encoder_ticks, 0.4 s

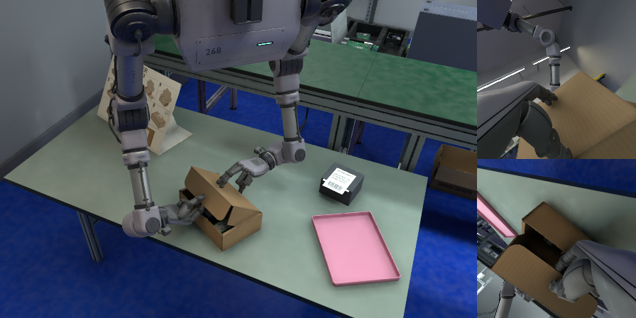R joints -26 6 66 71 -93 37, -5 -87 137, -31 87 38, -13 36 -92, 0, tips 14 41 123, 21 55 125, 5 54 125, -12 43 55, -28 40 51. L joints -41 2 68 107 -77 -154, -44 20 119, 25 -69 -68, -23 64 -74, 96, tips 15 15 122, 26 -106 124, 5 -106 125, -11 -40 66, -27 -38 59. Torso joints 749. Base. Camera 918 -307 1112, -71 26 -65, 33 94 1
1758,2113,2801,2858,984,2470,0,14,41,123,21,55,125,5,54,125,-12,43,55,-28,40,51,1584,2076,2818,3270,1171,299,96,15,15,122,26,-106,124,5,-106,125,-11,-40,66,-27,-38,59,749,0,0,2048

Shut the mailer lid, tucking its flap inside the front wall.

1751,2109,2808,2836,1014,2469,2,15,40,123,21,57,126,5,56,126,-12,43,55,-28,40,51,1588,2074,2811,3271,1166,296,88,16,6,125,26,-106,125,5,-105,126,-12,-40,65,-27,-38,59,749,0,0,2048
